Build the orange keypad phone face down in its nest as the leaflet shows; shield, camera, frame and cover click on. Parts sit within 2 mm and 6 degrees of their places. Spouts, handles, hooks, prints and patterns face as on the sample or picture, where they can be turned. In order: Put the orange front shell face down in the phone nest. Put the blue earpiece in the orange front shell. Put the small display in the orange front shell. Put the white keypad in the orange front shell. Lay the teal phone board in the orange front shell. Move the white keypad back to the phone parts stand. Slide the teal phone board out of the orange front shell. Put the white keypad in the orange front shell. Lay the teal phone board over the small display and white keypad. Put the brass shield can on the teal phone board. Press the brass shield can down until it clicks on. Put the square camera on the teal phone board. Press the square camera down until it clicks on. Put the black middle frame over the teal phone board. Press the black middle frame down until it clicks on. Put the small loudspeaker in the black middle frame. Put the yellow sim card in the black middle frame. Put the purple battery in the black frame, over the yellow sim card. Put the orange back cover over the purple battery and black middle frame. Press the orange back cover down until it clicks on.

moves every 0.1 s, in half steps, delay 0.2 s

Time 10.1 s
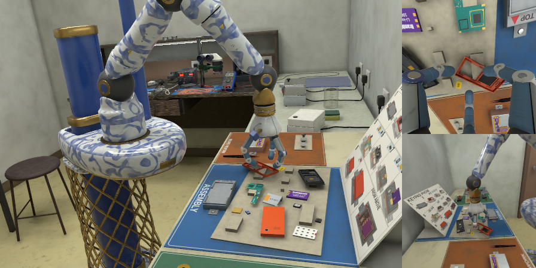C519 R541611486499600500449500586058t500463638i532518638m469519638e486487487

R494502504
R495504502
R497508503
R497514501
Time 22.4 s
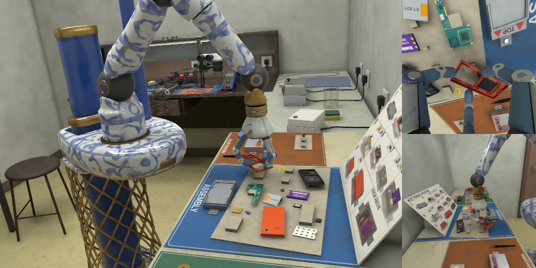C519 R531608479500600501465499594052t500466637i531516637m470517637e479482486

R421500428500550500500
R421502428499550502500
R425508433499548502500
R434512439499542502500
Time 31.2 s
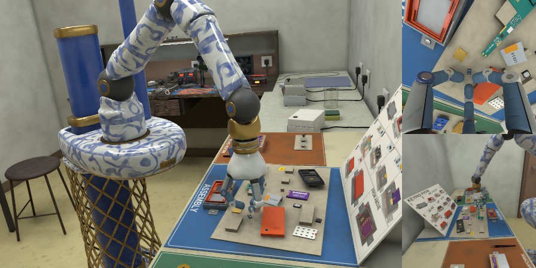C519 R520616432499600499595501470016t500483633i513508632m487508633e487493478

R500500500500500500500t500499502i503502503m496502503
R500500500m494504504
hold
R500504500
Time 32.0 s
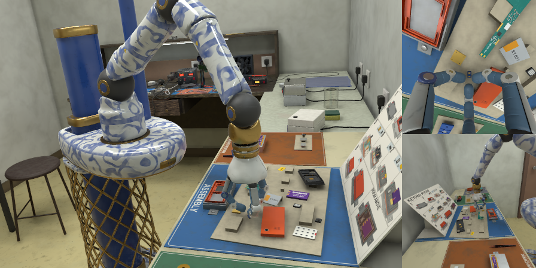C519 R520618432499600501594501466014t500485633i513507633m487507632e488495477

R500512500
R500510500
hold
R498502499
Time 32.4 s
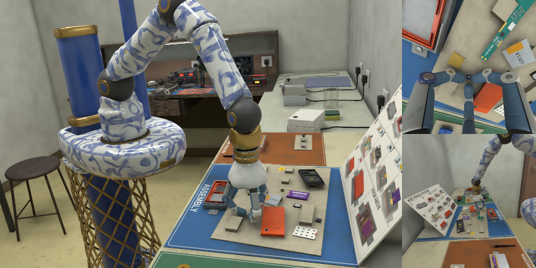C519 R520621432499600501594501466014t500484633i513507633m487507632e489497476

hold
R500500500i501500500
hold
Rt500503500i498498500m502499500
Rt500505500i496498500m504498500
Rt500505500
Rt500505500i495498500m504498500
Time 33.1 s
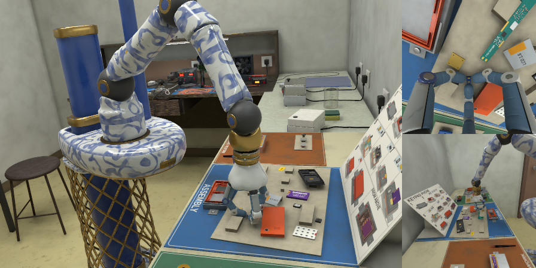C519 R520621432499600501594501466010t500487633i512506633m488506633e489497476

Rt500501499i498499499m501500499
Rt500503497i495497496m504498497
R500500500m505498496
R499492502500502500500m504498497
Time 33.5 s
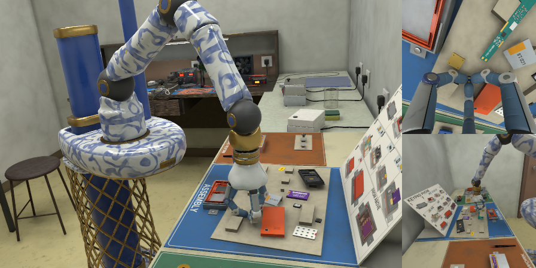C519 R520621432499600501594501466008t500488633i511506633m489506633e489497476

R497480505500508500500
R494464517500526500500
R488454532500546500500
R483462547500566500500
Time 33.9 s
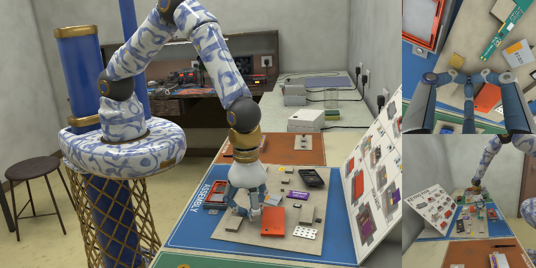C519 R520618433499600501592501461008t500488633i511506633m490506632e488493479

R480476557500584500500
R479488561500592500500
R478496562500592500500
R478500562502594501500
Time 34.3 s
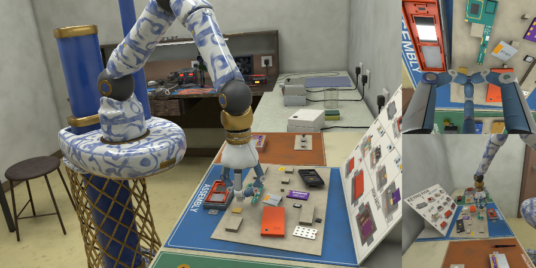C519 R515611445500600500552500414008t500488633i511506633m490506632e487486491

R478502562502594501500e506490558
R478504562502594501500e508494559
R479508561500592500500
R480510557500586500500
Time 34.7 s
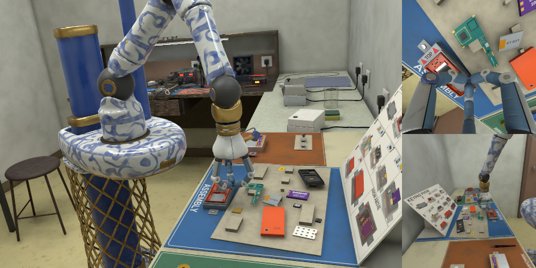C519 R511611457499600500492500400008t500488633i511506633m490506632e488483503

R480510553502578501500
R487508538502556501500
R492506523500534500500
R495504511500516500500
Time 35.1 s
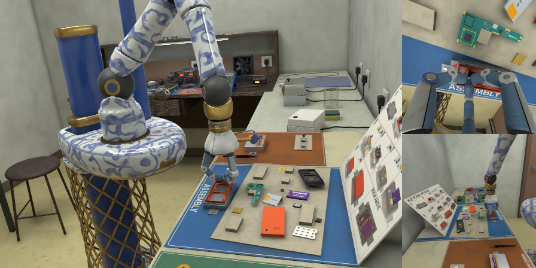C519 R507613469499600501435500424008t500488633i511506633m490506632e488483512

R498500504i494497495m503498498
hold
hold
R501500498
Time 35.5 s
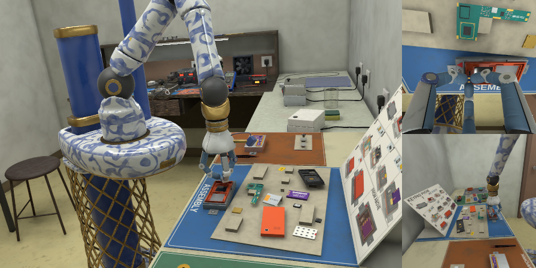C519 R506613471500600500428500431008t500488633i511506633m490506632e488483513

R501502498500496500500
R501502498500492500500
R501500498500490500500
R501502498500492500500
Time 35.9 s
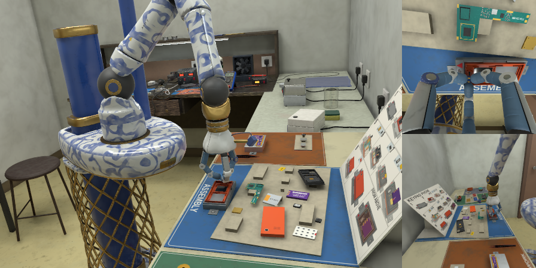C519 R507614471499600500430500429008t500488633i511506633m490506632e489483512

R501506498500494500500
R501508498
R501508498
R500506500
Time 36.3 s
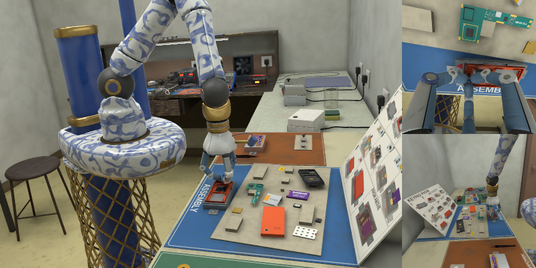C519 R507614471499600500433500426008t500488633i511506633m490506632e489483511

R500504500
hold
hold
hold
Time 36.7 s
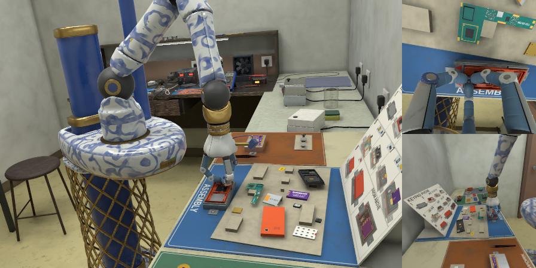C519 R507616471499600500433500426008t500488633i511506633m490506632e490484511

R499500502
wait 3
Rt500502498i497498498m502499499
Rt500501500i499500500m501500500
Rt500499500i501501500m499501500
Rt500498500i502501500m498501500
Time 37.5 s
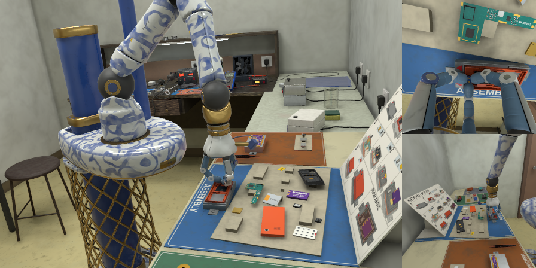C519 R507616471500600500433500426008t500488633i511506633m490506633e490484511

Rt500497500i503501500m497501500
Rt500497500i502501500m498501500
hold
hold
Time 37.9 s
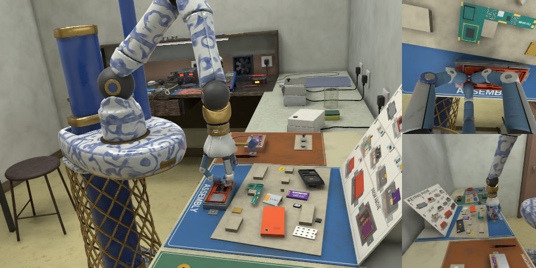C519 R507616471500600500433500426014t500485633i513507633m487507633e490484511

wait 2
R503490499t500495500i504503500m495503500
R506480496502496501500t500489500i509506500m490506500
R520476485503484497500t500485500i513508500m487508500
R536480470508470493500
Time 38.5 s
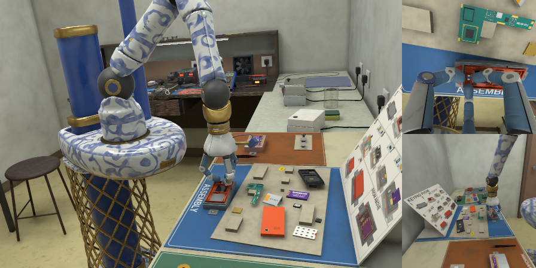C519 R507614470499600501434500425023t500480633i516510633m483509632e489483512

R551488455511458490500
R564496446511448485500e514524436
R571502440511442481500e516532428
R573504441512442479500
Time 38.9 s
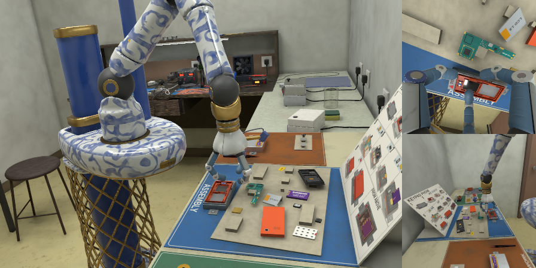C519 R520611460506599511465512407046t500469633i527516633m474515633e490485502

R570508444510446478500
R560512451507454479500
R545512465506466483500
R527510479503480488500
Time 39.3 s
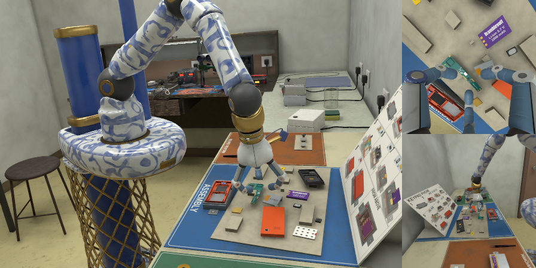C519 R533613450514597521501521402046t500469633i527516633m473515633e493494486

R513506491501490494500
hold
hold
hold
